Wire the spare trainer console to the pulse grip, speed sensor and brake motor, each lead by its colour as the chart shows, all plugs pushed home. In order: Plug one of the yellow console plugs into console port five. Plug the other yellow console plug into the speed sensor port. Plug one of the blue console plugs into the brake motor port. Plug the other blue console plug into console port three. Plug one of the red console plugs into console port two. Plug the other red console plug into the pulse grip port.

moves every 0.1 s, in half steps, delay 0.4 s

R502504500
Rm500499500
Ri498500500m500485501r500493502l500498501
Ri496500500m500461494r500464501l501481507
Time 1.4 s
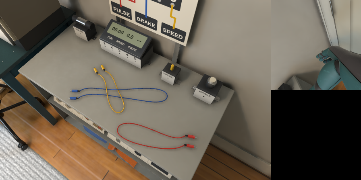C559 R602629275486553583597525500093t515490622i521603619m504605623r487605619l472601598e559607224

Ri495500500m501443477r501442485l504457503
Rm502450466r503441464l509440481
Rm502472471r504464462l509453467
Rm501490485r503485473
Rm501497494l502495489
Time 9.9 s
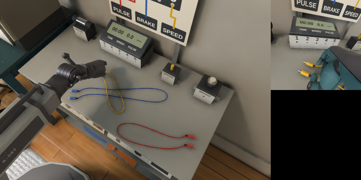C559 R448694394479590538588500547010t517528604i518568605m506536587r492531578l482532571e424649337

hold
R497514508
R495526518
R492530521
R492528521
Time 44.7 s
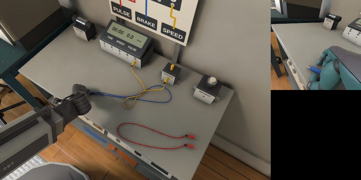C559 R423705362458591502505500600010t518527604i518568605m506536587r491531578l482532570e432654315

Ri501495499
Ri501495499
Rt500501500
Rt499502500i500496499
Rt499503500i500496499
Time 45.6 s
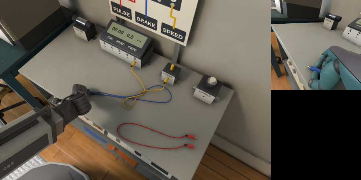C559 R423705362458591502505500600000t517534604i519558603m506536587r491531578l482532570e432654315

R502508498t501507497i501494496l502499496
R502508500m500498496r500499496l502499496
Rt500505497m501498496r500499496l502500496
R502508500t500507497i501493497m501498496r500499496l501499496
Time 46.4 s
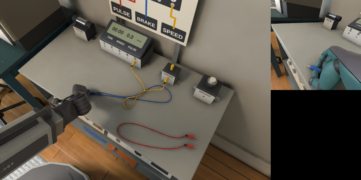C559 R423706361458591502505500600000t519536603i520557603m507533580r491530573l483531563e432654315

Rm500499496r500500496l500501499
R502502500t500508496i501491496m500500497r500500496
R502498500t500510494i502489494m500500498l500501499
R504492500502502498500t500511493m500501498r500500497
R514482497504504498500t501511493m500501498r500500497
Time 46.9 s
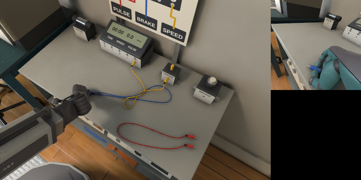C559 R423706361458591502505500600000t519537604i520557603m507532575r492528568l484530559e432654315

R527476494506506497500m500501498
R550474498510512497500
R572474504514522495500
R588480505518530496500
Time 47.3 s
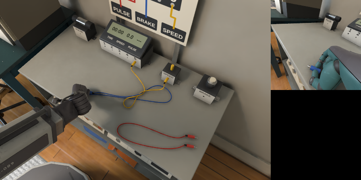C559 R424704362459591503506499600000t518537604i519557603m507532571r492529566l483531557e432652313

R594484502522536496500
R598488498523540494500
R597492492523542492500
R595494488521544492500
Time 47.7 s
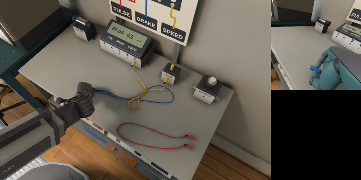C559 R436698362463592516518490598000t518537604i519556603m507533570r492528565l483531557e438649308

R594494484519544494500
R592496480517544493500
R588498475515548493500
R583500471510548495500
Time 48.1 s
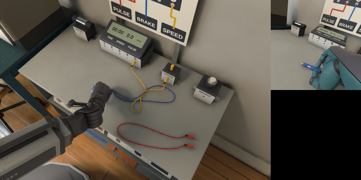C559 R457694362476588541545473585000t518537605i519556603m507533570r492528565l483531557e444652301

R577502468508548497500
R573502464506548497500
R571502462506548499500
R581502469504548500500
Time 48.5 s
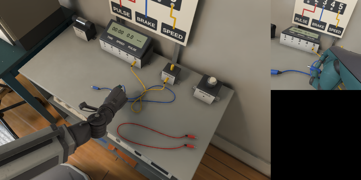C559 R478692358496583556569462562000t518537605i519556603m507533570r492528565l483531557e446655296

R592504478502548502500
R597506486502546504500
R599506488501544506500
R601506488501544510500
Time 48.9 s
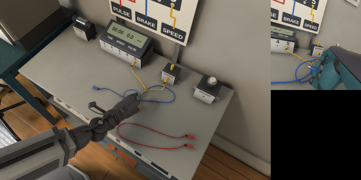C559 R495691350516580558585459532000t518537605i519556603m507533570r492528565l483531557e447656296

R601506490499544512500
R603508492499544516500
R603508494500542520500
R603508494500540522500
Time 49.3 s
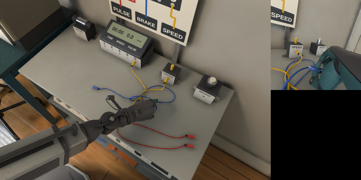C559 R516692346531580552593463502000t518537605i519556603m507533570r492528565l483531557e459656304

R601510496500536524500
R598510500500532528500
R592512502500528528500
R574514506500522524500
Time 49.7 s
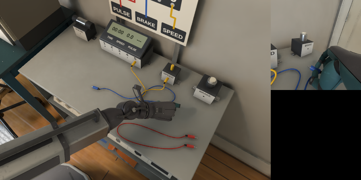C559 R539693344535584542593476472000t518537605i519556603m507533570r492528565l483531557e479653315

R555512509501514516500
R538510507501508508500
R519508508
R508506505
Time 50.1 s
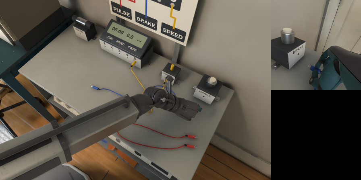C559 R559695344525590535587495451000t518537605i519556603m507533570r492528565l483531557e502649325

hold
hold
hold
hold
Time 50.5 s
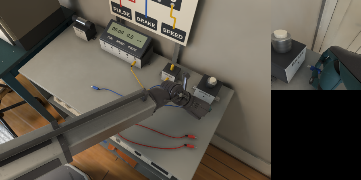C559 R565697346522591535585500447000t518537605i519556603m507533570r492528565l483531557e509650327

hold
R500504500
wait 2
R500502500
hold
R502502502
R505502508498500502500
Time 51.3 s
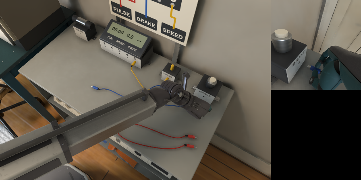C559 R565697346522591534585500447000t518537605i519556603m507533570r492528565l483531557e509650327

R509500517
R510500519
R509502515
R507502513500502502500
R507502511
R505502506500500500500
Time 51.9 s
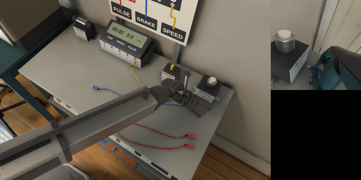C559 R567697348521592533585500447000t518537605i519556603m507533570r492528565l483531557e510649331

R505502506
R505502506
R504502504
hold
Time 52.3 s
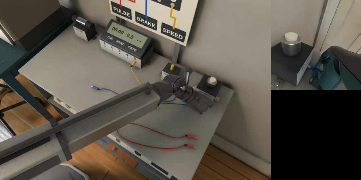C559 R568697351521592533584500446000t518537605i519556603m507533570r492528565l483531557e512649333

R504504502
hold
hold
Rt502514490i502488493r500501498
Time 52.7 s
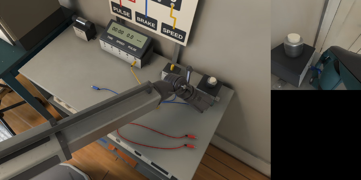C559 R569696352521592533584500446000t517537605i519556603m507533570r492528565l483531557e513649334

R503504506t503520484i504483487m500500501
R505504510t503522482i504481485
R507502513t504523482i504480484
R509502515
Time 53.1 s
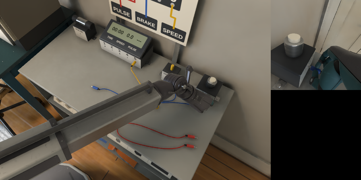C559 R569696352521592533584500446000t517537605i519556603m507533570r492528565l483531557e513649334

R509504517m500500499
R510504519
hold
hold
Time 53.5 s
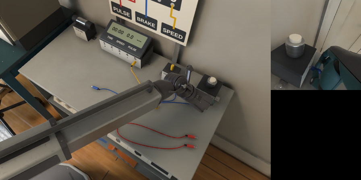C559 R569696353521592533584500446000t516537605i519556604m507532571r492529564l483531557e513649335

hold
R502506502
R500506498
R500506496
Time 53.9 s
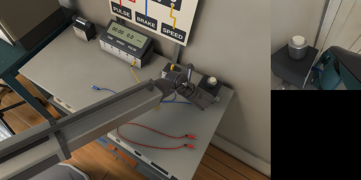C559 R570696354521592533584500446000t515538604i519556604m507532570r492529564l483531557e514649336

hold
hold
Rt503518488i504484488
Rt501507496i501494496r500500499
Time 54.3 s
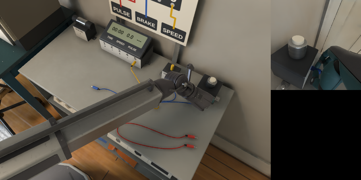C559 R570696354521592533584500446000t517537605i519556604m507532570r492529564l483531557e514649336

Rt500499500i500501500r500500501l499500500
Rr499500500l499500500
Rt500499500r500500499l501500500
Rt500499500i500501501r500500499l501500500
Rt500497500i500503501
Rt500493500i499508502m500500504r500500503l500500502
R500504500t499489499i498512502m500501510r499501506l500500508
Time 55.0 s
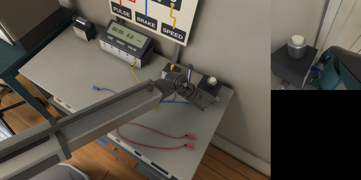C559 R570696354521592533584500446000t517535605i519558604m507532570r492529565l483531556e514649335

Rt500493499i498508500m500502511l500500506
Rt501499500i499503500m499503510l500501509
Rt501502500m499503507r500501503
Ri500499500m500501503r500501503l500501505
Rm500501503r500501503l500502504
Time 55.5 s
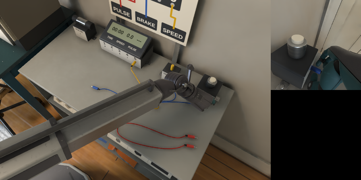C559 R570697354521592533584500446010t516526604i518569606m507533579r492530570l483531562e514649335

Rr500501503l500501502
R498498498r500500502l500501502
R496494496l500500502
R489486491502500498500r500500501
R477480488502498496500
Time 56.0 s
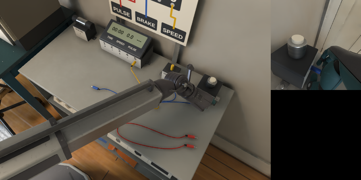C559 R570696354521592533584500446010t517528604i517568605m506536585r492531576l482532568e514649335

R463478485501494490500
R453478486499490482500
R445480487500486476500
R439484489500482474500
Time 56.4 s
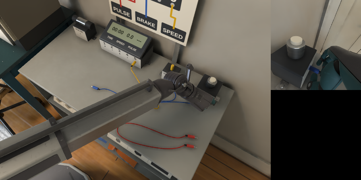C559 R568694352522591534584500446010t517528604i517568605m506536586r492532578l482532570e510646333

R437488491502480474500
R437492491502476474500
R434496493502472476500
R432496492502472478500
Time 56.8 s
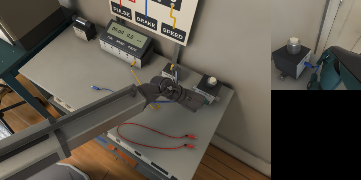C559 R557688350532587536588487454010t517528604i517568605m506536586r492532578l482532570e493647326

R430496492501470482500
R430498494501468484500
R430500496501468488500
R432502496501468490500
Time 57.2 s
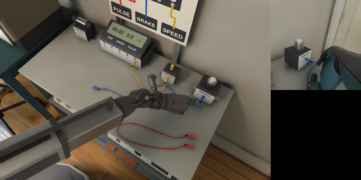C559 R543686348540580544591470471010t517528604i517568605m506536586r492532578l482532570e475651315

R432504496500468494500
R432506498498470498500
R442508499498476498500
R452512500500484500500
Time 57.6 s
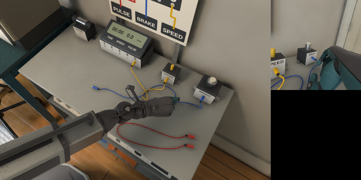C559 R527684347538576553591460493010t517528604i517568605m506536586r492532578l482532570e463653304

R466512499500492502500
R478510500500496502500
R488510501
hold
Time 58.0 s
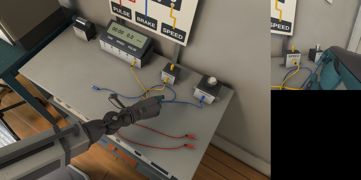C559 R512684347529576559590457512010t517528604i517568605m506536586r492532578l482532570e455653298

hold
hold
hold
hold
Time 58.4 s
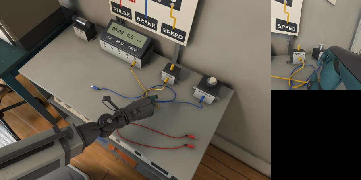C559 R508684347526576560590458514010t517528604i517568605m506536586r492532578l482532570e453653297

B501504500
B505515500
B510526500
B511528500
B507520500
hold
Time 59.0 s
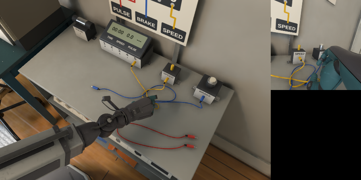C559 R508684348526576560590458514010t517528604i517568605m506536586r492532578l482532570e452653300

hold
hold
hold
hold
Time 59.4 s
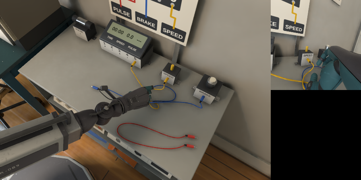C559 R505685360526576559590458514010t517528604i517568605m506536586r492532578l482532570e449653309

hold
hold
R488504501500498500500
R476504504500496500500
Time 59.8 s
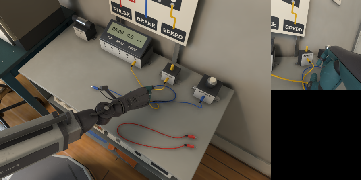C559 R505684359526576560590458514010t517528604i517568605m506536586r492532578l482532570e449653308

R461506509500492500500
R451506512500486500500
R452506518500478500500
R456508524498470500500
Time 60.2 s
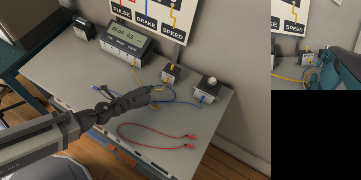C559 R503684359526576560590458515010t517528604i517568605m506536586r492532578l482532570e447652308

R456508526496466500500
R452508524496466502500
R450508520494464505500
R449508516491464507500
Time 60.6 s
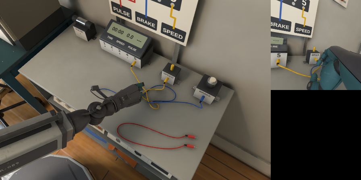C559 R493684363518576562587458527010t517528604i517568605m506536586r492532578l482532570e443652308

R445510511489464507500
R441510507485464507500
R439512505483464509500
R442514503481466510500
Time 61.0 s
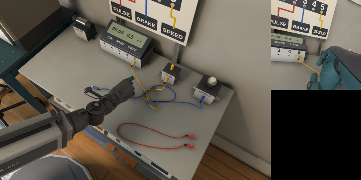C559 R481686369501579561577461550010t517528604i517568605m506536586r492532578l482532570e444651308

R445518506479468512500
R449520508477470510500
R457524510477472510500
R467528511477476510500
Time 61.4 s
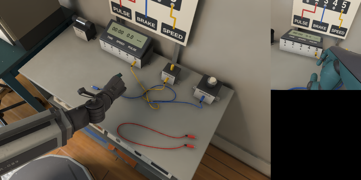C559 R467688370482585549563472572010t517528604i517568605m506536586r492532578l482532570e443648310

R475530510481482508500
R481528506486486505500
R488524503492492503500
R494518501496498504500
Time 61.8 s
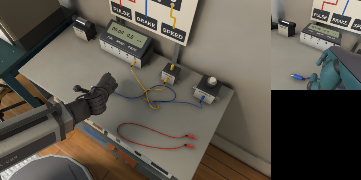C559 R456693372467590529548489587010t517528604i517568605m506536586r492532578l482532570e445647317

R498510500
hold
hold
hold
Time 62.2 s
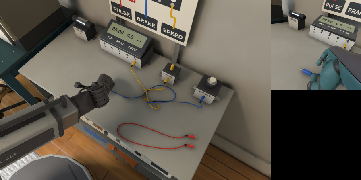C559 R452699373462591518540499591010t517528604i517568605m506536586r492532578l482532570e446649321

hold
hold
R502500498
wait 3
R488512505500502500500
R477524512500506500500
R479526510
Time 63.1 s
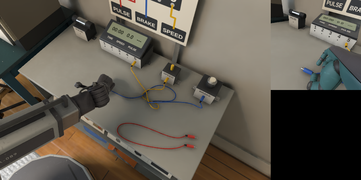C559 R452699373461590517541500591010t517528604i517568605m506536586r492532578l482532570e446649321

R488524505
R494520501
R498514500
hold
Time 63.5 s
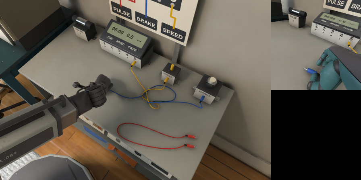C559 R449703375462591518543500590010t517528604i517568605m506536586r492532578l482532570e442652323

hold
Rt500502500i500498500
Rt500505500i500495500
hold
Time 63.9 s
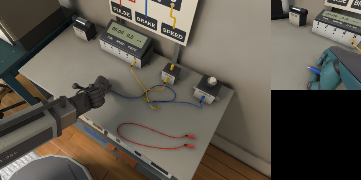C559 R448705375462590518543500590009t517528604i518568605m506536586r492532578l482532570e442654323

Ri500495500
Ri501495499
R500504498t500501500i501495499
Rt500502500i501495499
R502506500t500503500i501495499
Rt500501500i500499500
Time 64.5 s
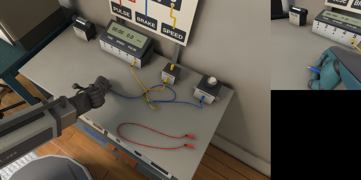C559 R448705375462591518543500590002t517533604i518562605m506536586r492532578l482532570e442654323

Rt500502499i500498498m500500499r500499499l501500500
R500506500t500505498i501495497m500498496r500499496l501499497
Rt500506497i501493496l502499496
R500506498m500498496r500499496
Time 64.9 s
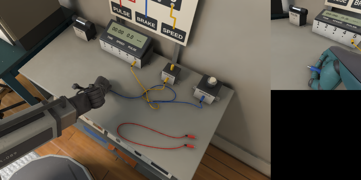C559 R448706375462590518543500590000t518534604i519557604m506536586r492532578l482532570e442655323

R500508500m500498496r500499496l502500496
Rm500499496r500499496l501499496
Rm500499496r500499496l501499496
Rm500499496r500499496l501499496
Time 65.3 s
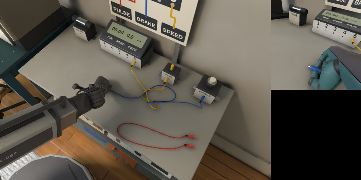C559 R448706375462591518543500590000t519536603i519557604m506534583r492531575l483531567e442655323

Rm500499496r500499496
Rm500499496r500499496l500500498
Rm500499496r500499496
hold
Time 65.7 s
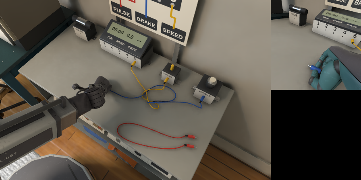C559 R448706375462591518543500590000t519536603i519558604m506533578r492529571l484530562e442655323

R502502500t499505497i502492495m500500497r500500497l500501499
R500496500t499507496i502490494
R500490500502500498500t499507495i502490493m500501498r500500497l501501499
R502482500504500496500t499504497i501493496
R504474502504502496500t499501498i501495497r500501498
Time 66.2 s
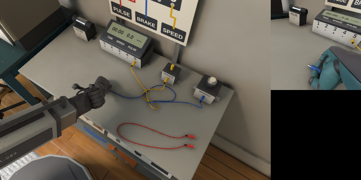C559 R448706375462591518543500590000t519536604i519558604m507532572r492528566l483530558e442655323

R505472506510508497500
R507472511516516495500
R509476513523524494500t500502498
R513482515525532494500t500504497i501494496
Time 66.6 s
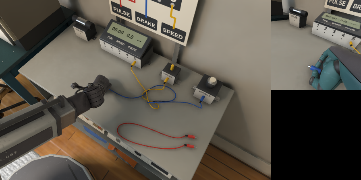C559 R448702376464591520543497590000t518536604i519558604m507532570r492528564l483531557e441652323

R518486522524536496500t500505497i502493496
R524490530524538496500t500506496i502492495
R523494532522540496500t500507495i502491494
R520494530520542496500t500508494i501490493
